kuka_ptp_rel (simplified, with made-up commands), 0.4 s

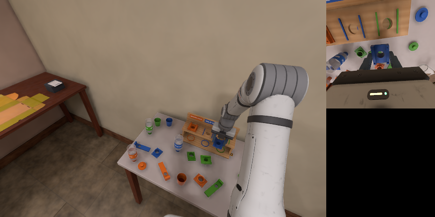R joints 5 39 107 0 35 14, 574 -47 167, -1 0 -100, -32 -95 1, 49. Torso joints 576. Base. Camera 7 166 856, 75 14 -65, 19 -98 0

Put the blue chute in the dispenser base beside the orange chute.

PTP_REL {A1 -3.77, A2 5.40, A3 -14.66, A4 0.25, A5 9.29, A6 1.69}
GRIP(38.9)
